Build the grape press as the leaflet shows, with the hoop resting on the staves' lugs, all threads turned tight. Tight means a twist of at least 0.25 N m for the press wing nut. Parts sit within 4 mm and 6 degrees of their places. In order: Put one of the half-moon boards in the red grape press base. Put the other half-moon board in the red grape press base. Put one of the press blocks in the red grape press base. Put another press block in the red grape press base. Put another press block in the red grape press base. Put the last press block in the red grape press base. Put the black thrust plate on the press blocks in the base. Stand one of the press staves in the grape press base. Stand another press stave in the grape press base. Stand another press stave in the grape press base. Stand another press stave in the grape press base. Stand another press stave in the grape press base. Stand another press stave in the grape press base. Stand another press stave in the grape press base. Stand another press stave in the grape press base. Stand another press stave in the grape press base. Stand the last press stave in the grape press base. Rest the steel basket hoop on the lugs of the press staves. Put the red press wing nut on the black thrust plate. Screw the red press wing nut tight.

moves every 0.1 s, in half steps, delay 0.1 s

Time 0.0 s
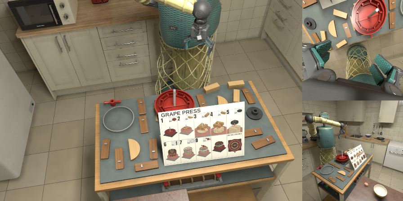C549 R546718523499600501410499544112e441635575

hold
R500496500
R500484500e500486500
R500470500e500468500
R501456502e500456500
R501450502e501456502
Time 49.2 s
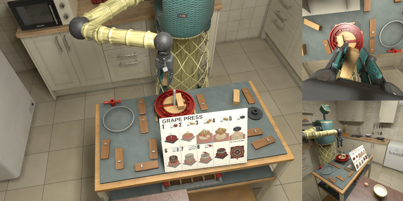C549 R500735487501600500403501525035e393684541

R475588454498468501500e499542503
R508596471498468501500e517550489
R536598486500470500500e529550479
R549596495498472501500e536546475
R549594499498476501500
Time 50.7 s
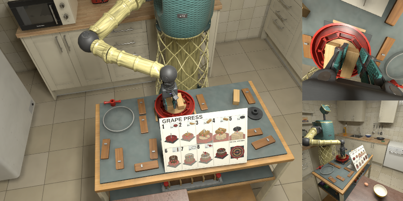C549 R506775480501600501401501486035e400703537

R508520505
Re504514500
R501502502
hold
hold
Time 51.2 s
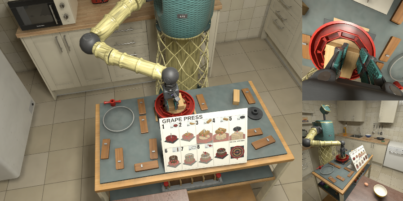C549 R508779481501600501401501487035e402706536

hold
R500500500500500500510
R500500500500500500509
hold
hold
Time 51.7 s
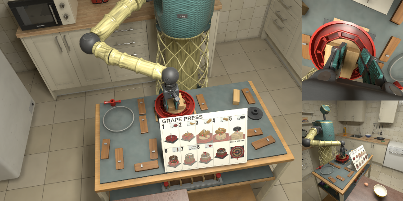C549 R508779481501600501401501487044e402706537

R503496501
R509476499500502500500
R521458496500506500500
R555468489500516500500
R586494483501524502512e574510453
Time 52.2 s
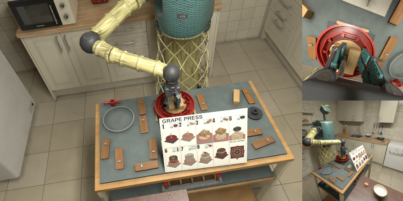C549 R511773481501600501400501490045e403704535

R604508476501526502500e588518448
R605510475500524500531e590516452
R601510480497522499500e589514457
R601510483497520499531e594518461
R602514482500520500500e594518466
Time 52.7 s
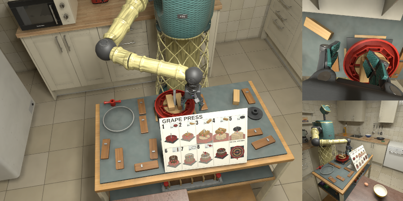C549 R538775475500600501401500513081e425707522

R603522479500522500524e595518470
R598530475497524499500e594520476
R591538472497526499500e595528482
R580550473499528498500
R568558476499524498500
